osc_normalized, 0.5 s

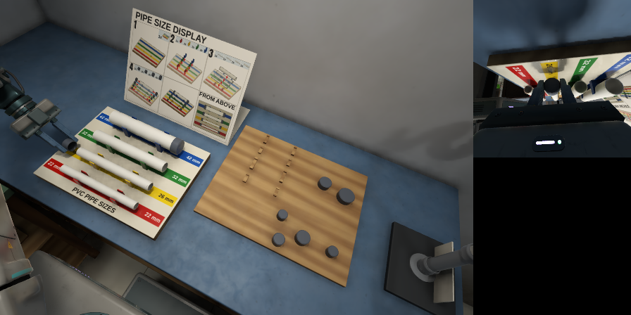R 413 417 861, 0 -71 -70, 100 0 1, 31. Base. Camera 209 -158 1493, 53 17 -83, 43 -90 9

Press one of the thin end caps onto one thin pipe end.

[-0.006, -0.112, -0.036, 0.000, 0.000, 0.000, 1.00, 0.000, 0.000, 0.000]
